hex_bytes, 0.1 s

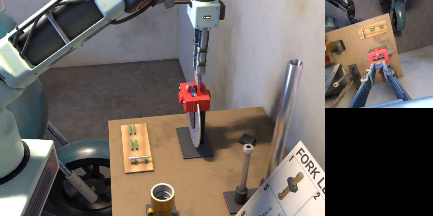R 92 535 908, -1 100 0, -12 0 99, 23. Base. Camera 810, -1 60 80, 100 1 0

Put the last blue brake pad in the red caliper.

7F6801854800800800FFF800800800
